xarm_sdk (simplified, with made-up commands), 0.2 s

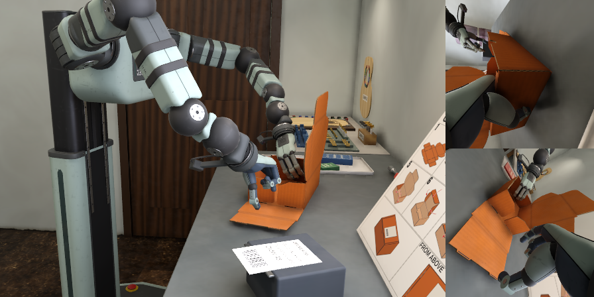R 535 -228 69, 29 13 -95, 22 96 20, 42, tips 13 1 100, 13 76 100, 5 36 63, -8 34 55. L 538 96 20, 49 1 -87, -4 100 -1, 3, tips 12 -31 102, 20 -46 103, 4 -48 103, -10 -50 101. Base. Camera 736 -1059 390, -33 91 -25, 94 34 1
right.set_servo_cartesian([535.0, -228.4, 68.9, 168.3, 14.2, 164.3])
right.set_gripper_position(445)
right.move_thumb(13.0, 1.4, 100.2)
right.move_index(12.9, 76.0, 100.1)
right.move_middle(5.1, 36.3, 62.6)
right.move_ring(-8.0, 33.6, 55.1)
left.set_servo_cartesian([537.9, 96.1, 20.1, -179.6, 29.1, -177.6])
left.set_gripper_position(35)
left.move_thumb(11.6, -31.3, 102.1)
left.move_index(19.9, -46.4, 103.1)
left.move_middle(3.7, -48.1, 103.2)
left.move_ring(-9.9, -49.8, 101.3)
base.move(0.0, 0.0, 0.0)

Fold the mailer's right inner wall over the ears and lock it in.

right.set_servo_cartesian([536.2, -232.0, 57.9, 167.8, 14.2, 164.2])
right.set_gripper_position(385)
right.move_thumb(13.0, 6.1, 94.0)
right.move_index(12.9, 72.1, 94.2)
right.move_middle(5.1, 36.2, 62.6)
right.move_ring(-8.1, 33.6, 55.4)
left.set_servo_cartesian([535.9, 98.2, 5.6, -180.5, 28.0, -178.1])
left.set_gripper_position(6)
left.move_thumb(17.4, -59.5, 86.5)
left.move_index(16.9, -32.9, 96.8)
left.move_middle(3.9, -41.2, 100.6)
left.move_ring(-9.6, -47.7, 100.1)
